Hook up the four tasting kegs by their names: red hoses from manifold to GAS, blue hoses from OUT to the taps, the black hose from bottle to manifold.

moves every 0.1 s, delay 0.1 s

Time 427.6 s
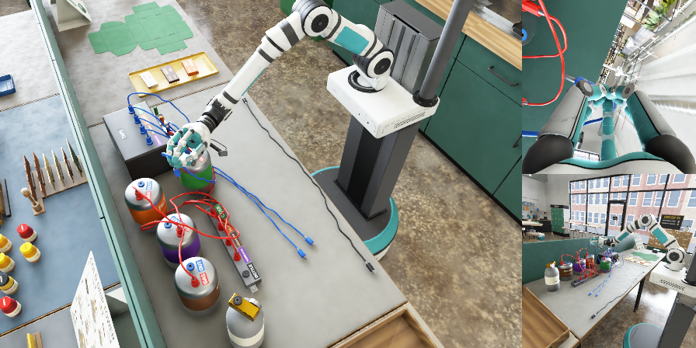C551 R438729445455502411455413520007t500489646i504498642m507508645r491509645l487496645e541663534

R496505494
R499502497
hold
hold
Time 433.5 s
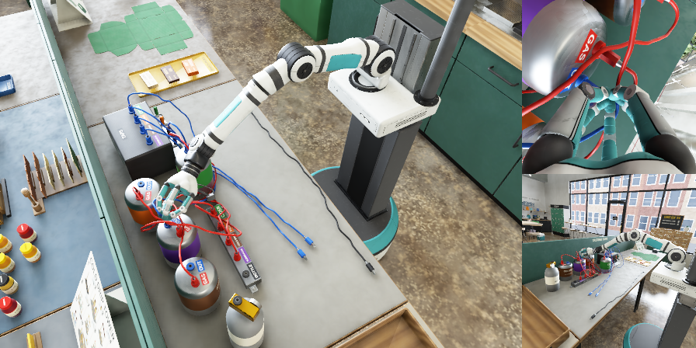C551 R428768423460536416448415489008t500494644i506502643m509512647r493513647l489504643e529695520

R504530503508501495500r513478484
R505529504i485500490m484479484r513478485l518496490
R503520503504500496500
R500511502
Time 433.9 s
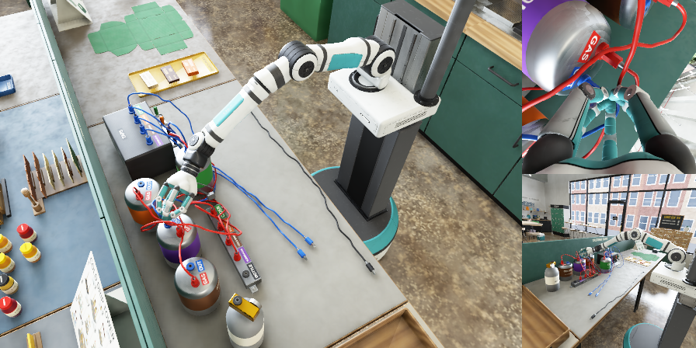C551 R429768423460542419447417483009t500494644i506503643m509513648r493515647l489506643e530693519

R500510502
R501510502
Ri484501489m484479483
hold
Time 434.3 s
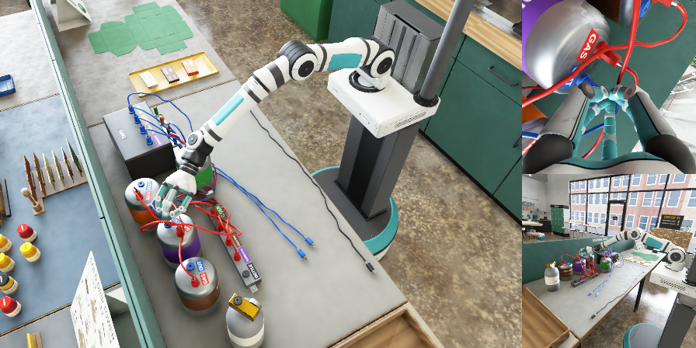C551 R428768423461544419445418482009t500493644i506502643m509512647r493513647l489504643e530693520

R501510502i485502490l517498490
R501505502t500505496i492499494m489485488r509485489l511497493
R501499502t500493500i505495500m497497495r500496496l499493499
R502497502t500486502i514492504m503506499r495504500l490491503
R502498502t500486503i517492505m504509500r494506501l489490504
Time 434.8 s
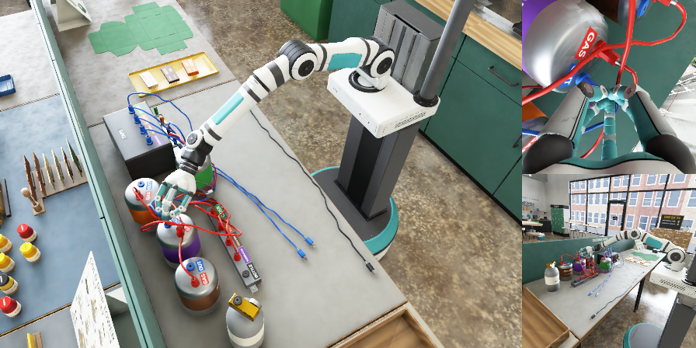C551 R428767423461545420444419481009t500491644i506500642m509510646r492512646l488503643e530692520

R503498504t500488502m504510501r494507501l489492504
R504497506t500496501i507498502m504508501r496506501l492491503
R506496511m503505501r497505501l498497501
R508496517m503503501l501500500
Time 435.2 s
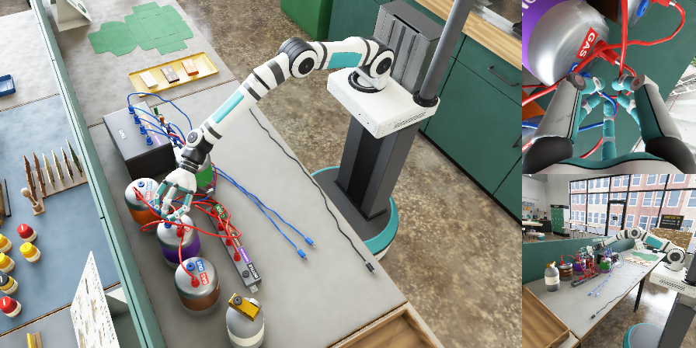C551 R429766424462546420444419481030t500476647i522493647m513519646r486518646l477493647e531689520

R511495524t500501500m500499501
R514496529m499497500r500500501
R515496531r502498500
R514496529l501500500
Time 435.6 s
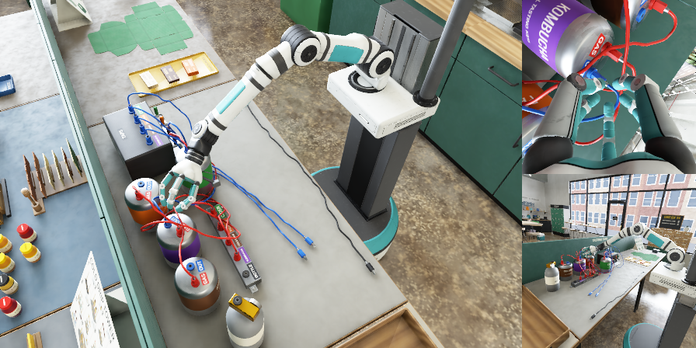C551 R433765434461546420444419481033t500477647i522493647m515521647r485521647l478493647e533680525

R509497518r502498499
hold
R500500501
hold
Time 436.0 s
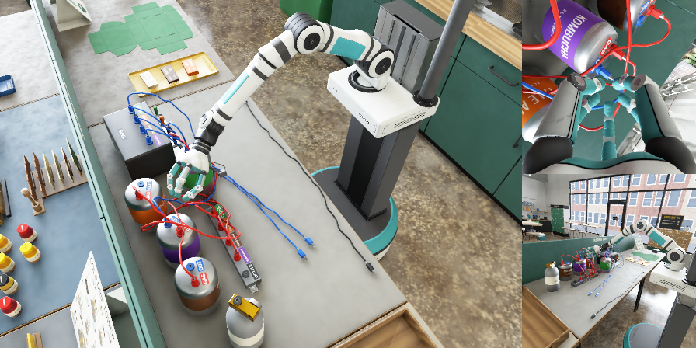C551 R437764441461546420444419481030t500477647i522493647m514519647r487519647l478493647e535674528

R501498502t500498500i501499500m501501500r499501500l498499500
R504496508t500495500i505498500m503504500r497504500l495498500
R508493514499502499500t500491500i508497500m505507500r495507500l492497500
R512489520499508496500t500490500i510497500m506509500r493509500l490497500
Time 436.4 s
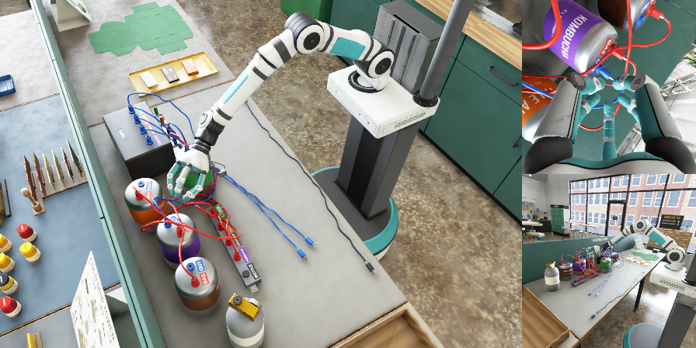C551 R438763442462546420444419481033t500476647i523492647m514520647r486519646l477492647e535673529

R516485523499514494500t500489500i511496500m507510500r493510500l489497500
R525478523498519491500t500489500i512496500m507510500r493510500l488496500
R533473522498523489500t500489500i512496500m507509500r493509500l488496500
R542470516498523488500
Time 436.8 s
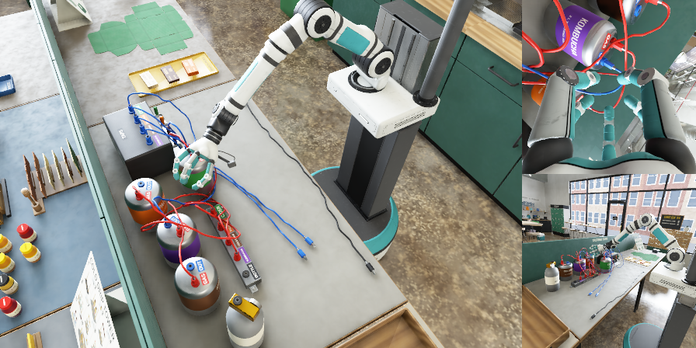C551 R445757452451548427434425495058t500463647i535489647m521530647r479530646l466489647e544660533

R549471508497521487500m503504500r497504500
R549479500497517486500
R545486493497514486500
R543491490497513485500
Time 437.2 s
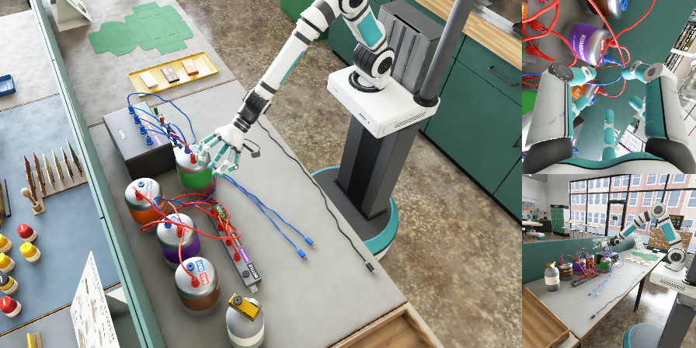C551 R464746456440556443423439520073t500455647i543486647m526536647r474536646l457486647e565644536

R548498486496512482500
R552504482496511478500
R551511480497511476500
R547518480498512476500
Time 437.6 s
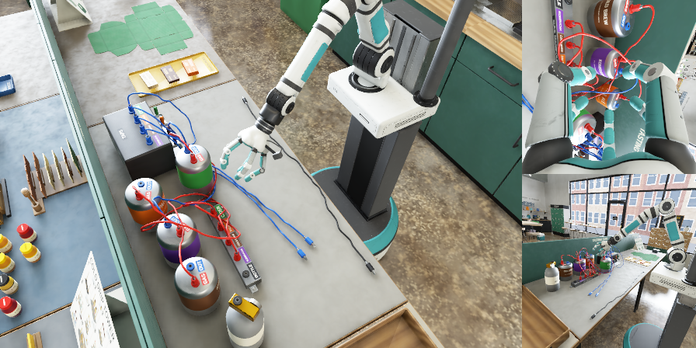C551 R485745450447569450415463538074t500455647i543486647m526536647r474536646l457486647e576639537

R543524479499512477500
R540528480501513478500
R537532482504515478500
R533534484506516479500
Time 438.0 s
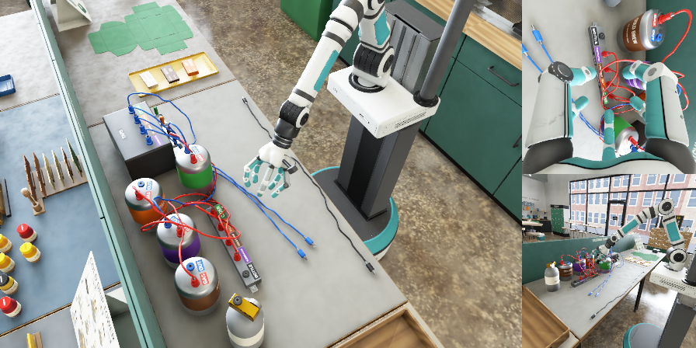C551 R505756441465584458417494555074t500455647i543486647m526536647r474536646l457486647e577641530

R529537485507517481500
R527539486508517483500
R524541487509518485500
R521541489510520487500
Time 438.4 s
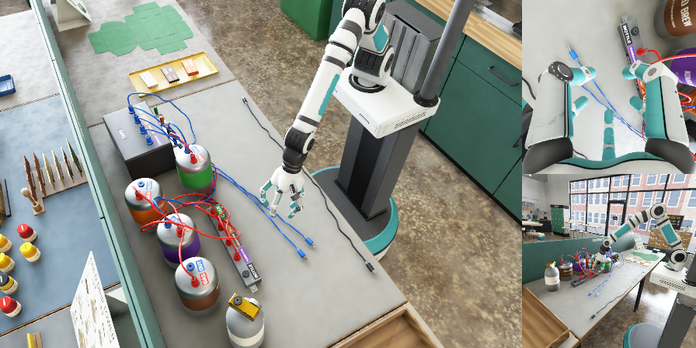C551 R519773434483595475435508575074t500455647i543486647m526536647r474536646l457486647e573649517

R518542491510520488500
R515540492510519490500
R510534495508516493500
R506526498506511496500
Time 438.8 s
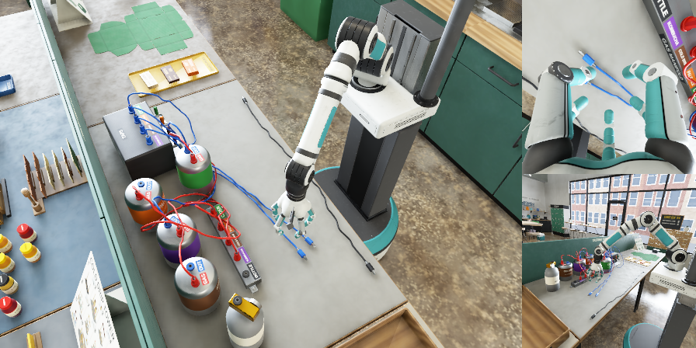C551 R527792430496600494462504592074t500455647i543486647m526536647r474536646l457486647e568664502

R503517500503506498500
R502509501
R501503501
hold
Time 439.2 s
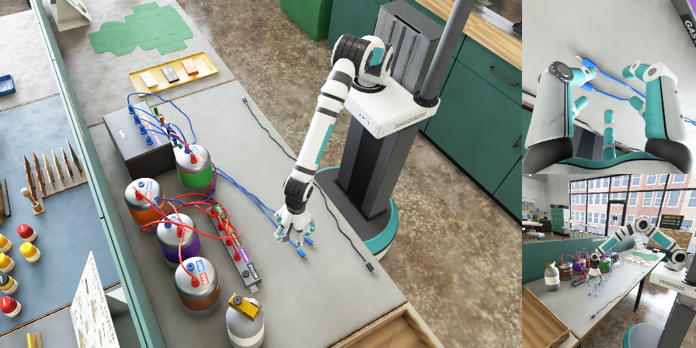C551 R529801429500600500473500596074t500455647i543486647m526536647r474536646l457486647e567672497

hold
R500501500t500501500
R501511497500499500500t500504500i496501500m498497500r502497500l504501500
R502521494500498500500t500508500i493502500m496494500r504494500l507502500
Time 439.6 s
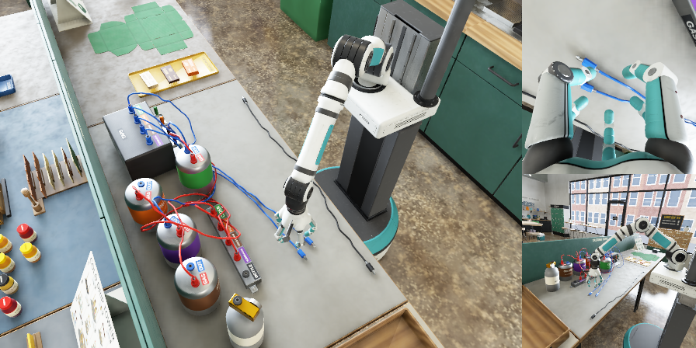C551 R529802429500600500472500596074t500455647i543486647m526536647r474536646l457486647e566672497

R501527493500497500500t500510500i490503500m494492500r506492500l510503500
R501528495t500511500i489504500m493490500r507491500l511504500
R501524497499499500500t500511500i489504500m493490500r507490500l512504500
R501518499t500511500i488504500m493490500r507490500l512504500
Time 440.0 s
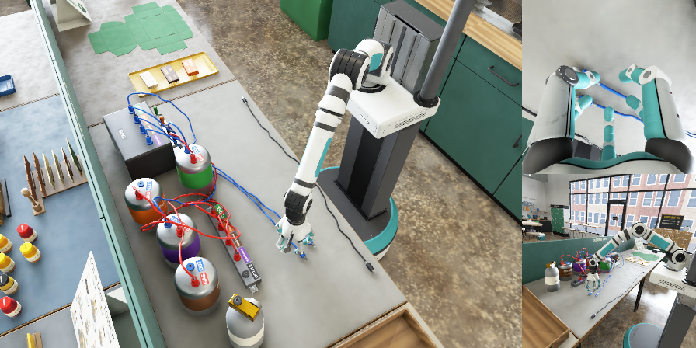C551 R530813426500600501469499595055t500466647i535488647m521529647r479529647l466489647e565681492

R501512501t500512500i488504500m493490500r507490500l512504500
R500507501t500512500i488504500m493490500r507490500l512504500
R500503501t500512500i488504500m493490500r507490500l512504500
Rt500507499i489504499m493491499r507490499l500499499
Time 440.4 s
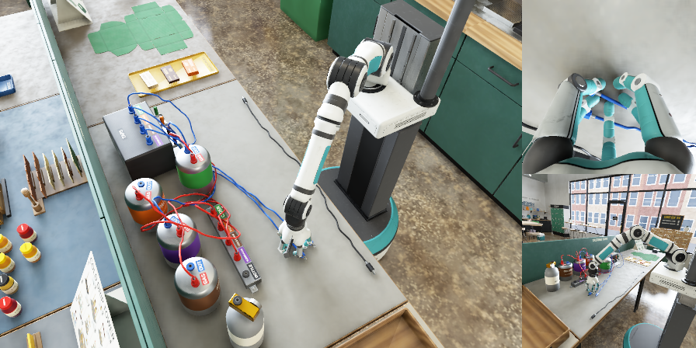C551 R530819425500600500469501595029t500479647i522493647m513518647r487518647l477494647e564685490

Rt500508498i494502499m496495499r504494499
Rt500503499r503498498l505500498
Rt500510495i489503493m492491493r509491493l517505493
Rt500516490i480507486m486483485r516483485l527509486
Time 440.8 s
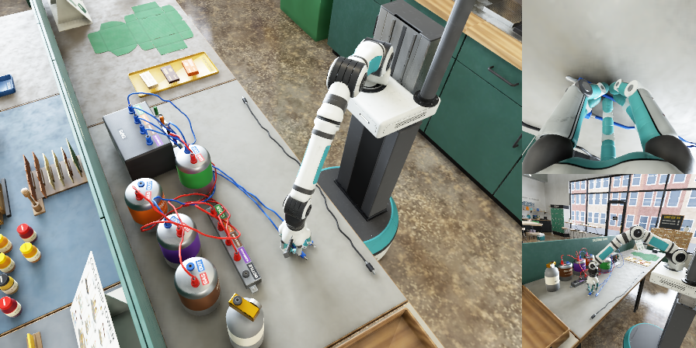C551 R530819425501600500469500595013t500487647i512496647m510511647r489511647l479493647e564686490

Rt500521486i474508480m482477479r520477479l532510479
Ri479507483l529508480
Rt500518488l525507482
hold
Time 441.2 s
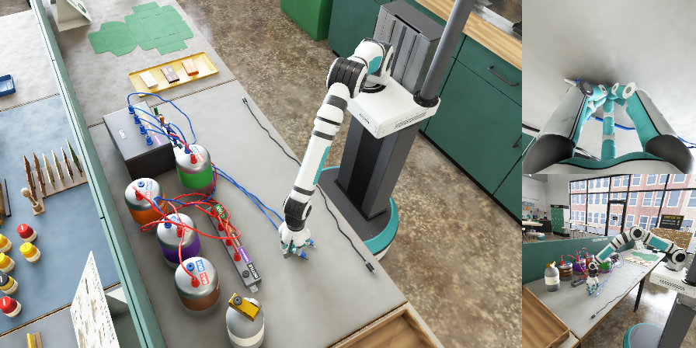C551 R530820425500600500469500595008t500490645i505498642m509509645r492510645l487497645e564686490

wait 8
R501496502
R501490502
R500479502t500516490i484505488m484482484r515481484l522506485
R500470501499499501500t500510494i492503494m489489491r510488491l514503492
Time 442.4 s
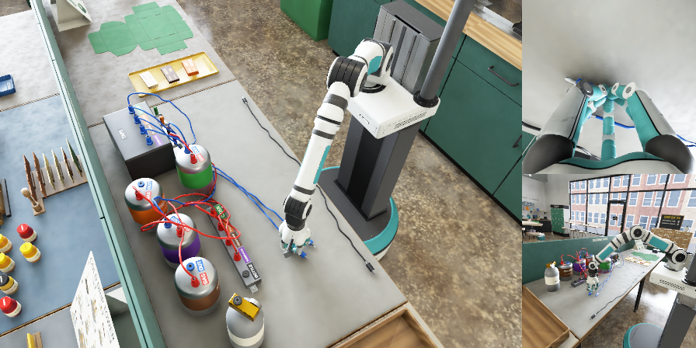C551 R530818425500600500469500595008t500490645i505498642m509508645r492510645l487497645e564685490

R500467501496493503500t500507496i495502497m491492494r508491494l511502494
R500468501492487506500
R500466501488483508500
R500464501487482510500m491492493
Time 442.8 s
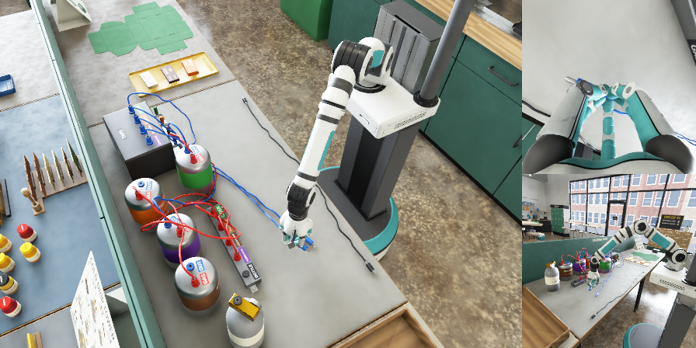C551 R529805425496600493459505591008t500489645i506498643m509508645r491510646l487497645e567673496

R499463500487482511500t500509495i493502495m490491492r509490492l513503493
R499464499488482512500t500508496i495502497m491492493r509491493l512503494
R499464499488483514500i495502496
R499465499489483515500
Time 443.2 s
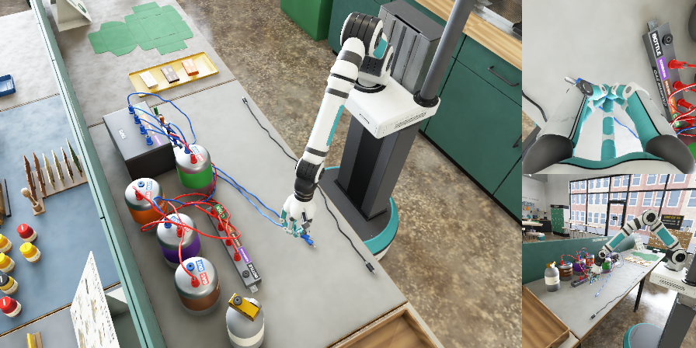C551 R529789423484594471434512574008t500489646i506498643m509508645r491509646l486497645e573658506

R498465498489483515500i494502496
R497465497489484516500
R496466497490485518500
R497466497490486519500
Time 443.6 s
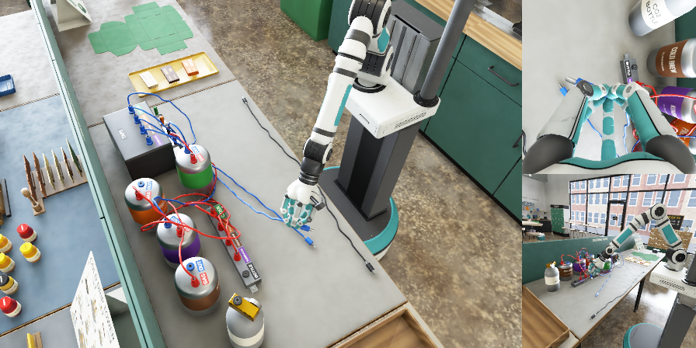C551 R527774421473582450416505553008t500489646i506498642m509508645r491509646l486497645e578648515

R496466496491487520500t500511494i491503495m489489491r511488491l515504491
R495467496492489521500t500513492i489504492m487487489r512486489l518505489
R494468495493490522500t500515490i486505490m486485486r514483486l521505486
R494468495494491523500t500517489i484505488m484482484r516481484l523506484
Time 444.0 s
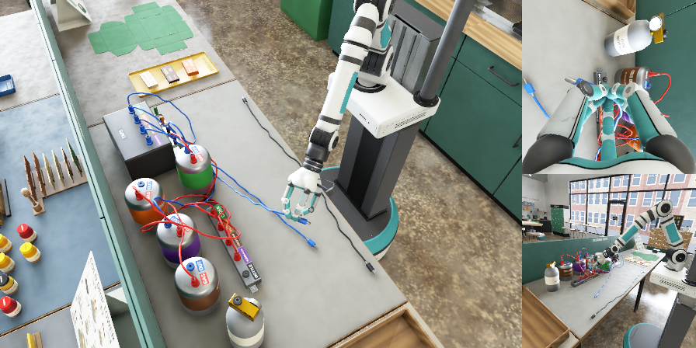C551 R525758419462565434408484536008t500489646i506498643m509508645r491510646l487497645e581643522

R493469494495493523500t500518487i482506485m483480481r517479481l525507482
R492470493495494524500t500519487i481506484m482479480r517478480l526507481
R491470492496495525500
R490471492497497525500
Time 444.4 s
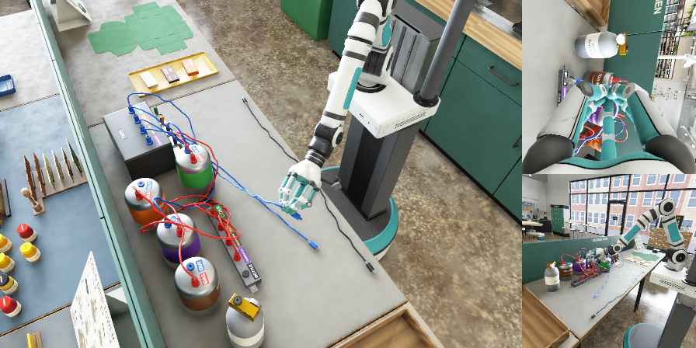C551 R521743414450540423418450527007t500489646i505498642m508508645r492509645l487497645e583642524

R488472491498499525500
R487474490498501526500
R485477490499502525500
R484480490499503523500
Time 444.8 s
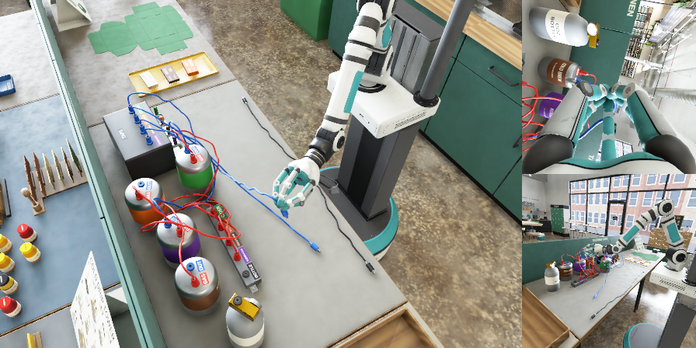C551 R516732410441520422438426528007t500489646i505498642m508508645r492509645l487497645e583643521

R485483491499504519500
R487487493500503513500
R490491495500502507500
R493494497
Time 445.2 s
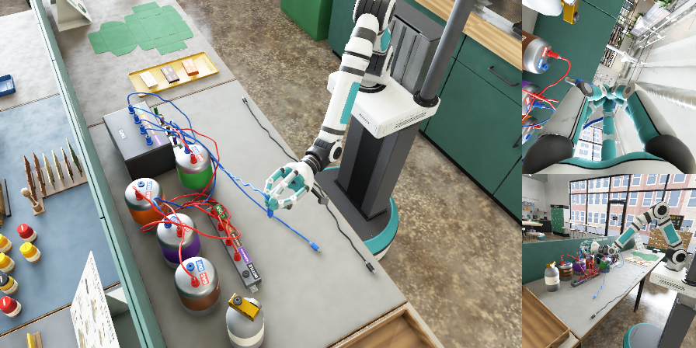C551 R509724406434502425463412531007t500489646i505498642m508508645r492509645l487497645e580648515

R497496499
hold
hold
R495491496
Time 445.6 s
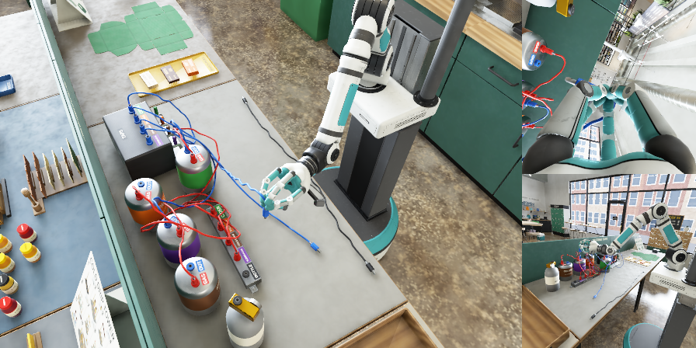C551 R507723405433500426465412531007t500489646i505498642m508508645r492509645l487497645e579648514

R490485491
R488483489
R487484489
R482484488
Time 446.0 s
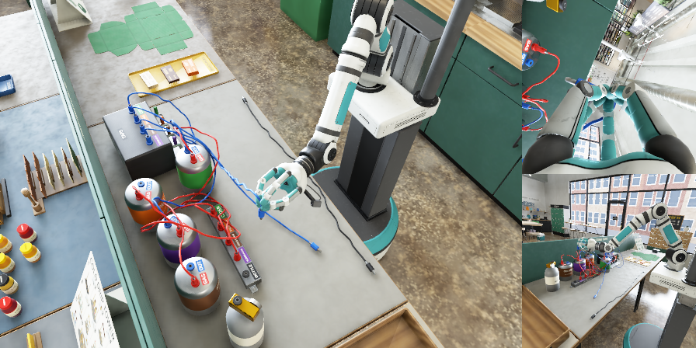C551 R503718401433500426465412531007t500489646i505498642m508508645r492509645l487497645e579649515

R477485486
R473489486
R469493487
R467499490
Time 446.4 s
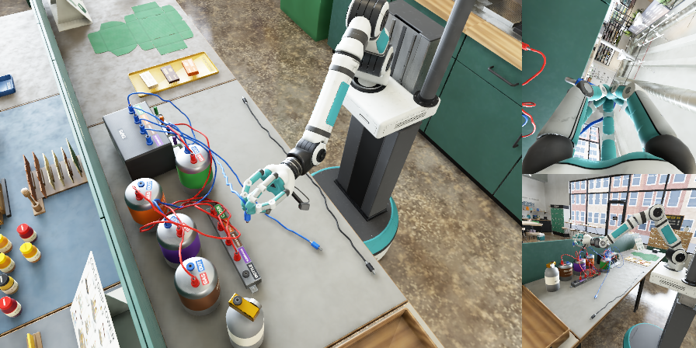C551 R493713394433500426465412531007t500489646i505498642m508508645r492509645l487497645e575651513

R467505494
R469511498
R472515501
R475519503
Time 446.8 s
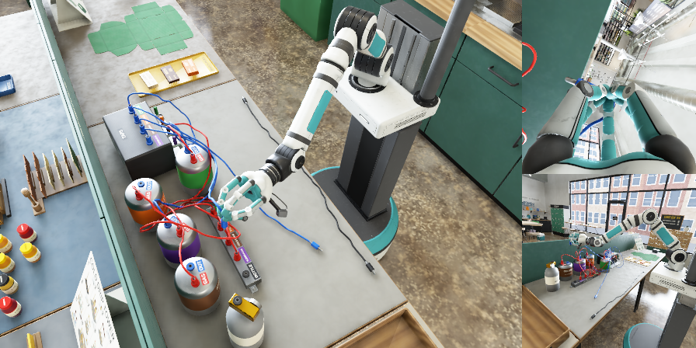C551 R478715390433501426465412531007t500489646i505498642m508508645r492509645l487497645e567659508

R478521506
R481523508t500517489i484505487m485482483r515481483l523506484
R483524510t500511494i491503494m489489491r511487491l515504491
R485524510t500508495i495502496m492492493r508491493l512503493
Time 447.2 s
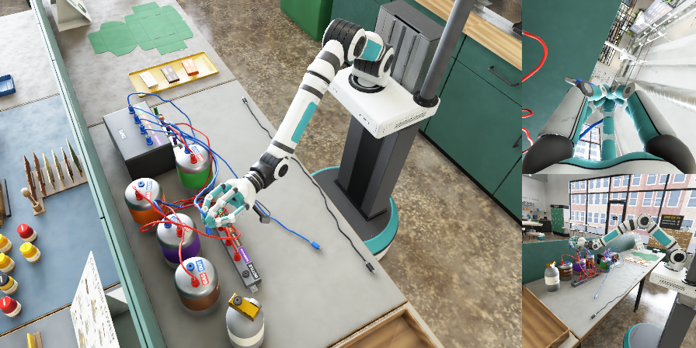C551 R468725392433501426465412531007t500489646i505498642m508508645r492509645l487497645e560666506

R488523510
R492519509l512503493
R494515509
R495514508i494502497
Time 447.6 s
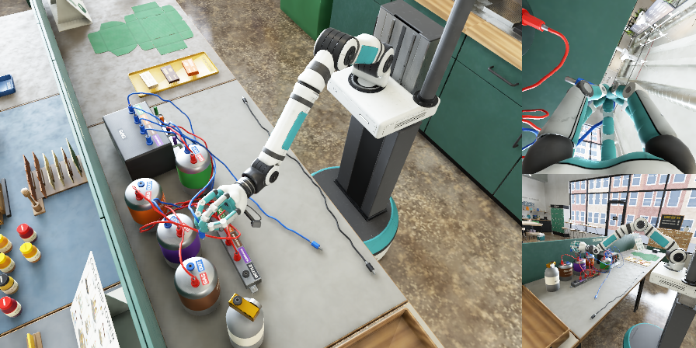C551 R462736395433500425465412531008t500489646i505498642m509508645r491509645l487497645e555672504

R496512507
R498507505
hold
hold
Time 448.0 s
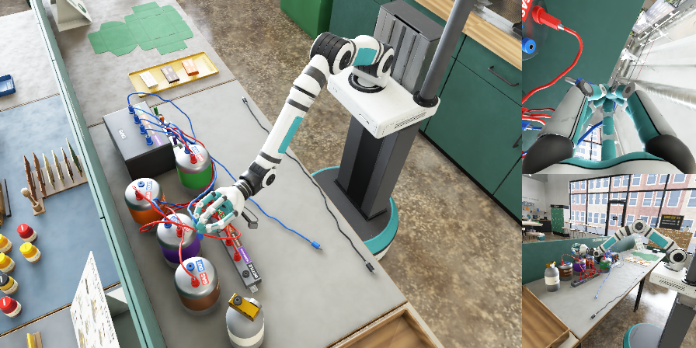C551 R460741398433500426465412531008t500489646i505498642m509508645r491509646l487497645e553675504

hold
hold
hold
R498510499
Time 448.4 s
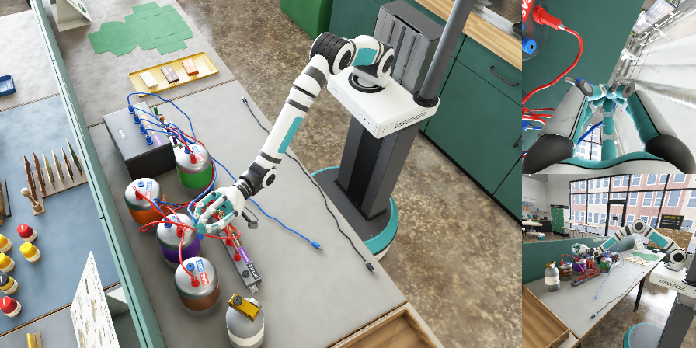C551 R460741398433500426465412531008t500489646i505498642m509508645r491509646l487497645e553675504

R495521496
R490526491
R487522487
R486518486
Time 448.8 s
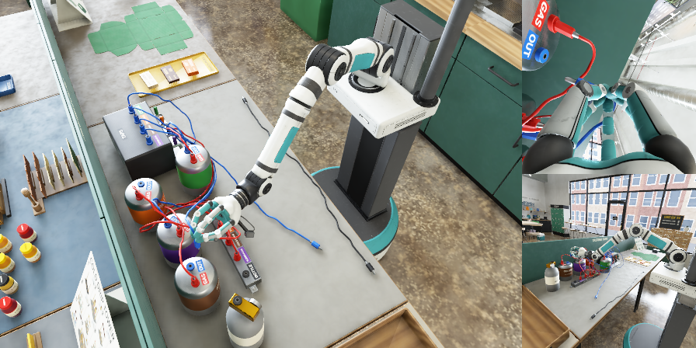C551 R457751394433500426465412531008t500489646i505498642m509508645r491509646l487497645e550683501

R486512486t500511493i492503494m489489491r511488490l515504491
R488507488t500513492i489504492m488487489r512486488l518505489
R491503491t500515490i487505490m486485486r514484486l520506486
R496500496t500514492i489504492m487486488r513485488l518505488
